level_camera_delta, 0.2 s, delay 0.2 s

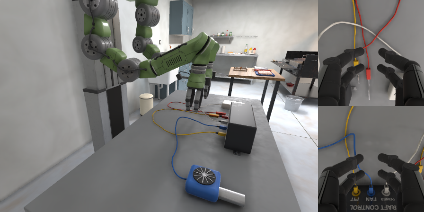R 151 265 654, -4 100 2, 40 0 92, 26, tips 18 -21 147, 18 21 147, -18 21 147, -18 -21 147. L 248 278 865, -3 100 1, 43 0 90, 25, tips 18 21 147, 18 -20 147, -18 -21 147, -18 21 147. Base. Camera 378, 0 37 93, 100 0 0

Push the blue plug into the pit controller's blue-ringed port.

done
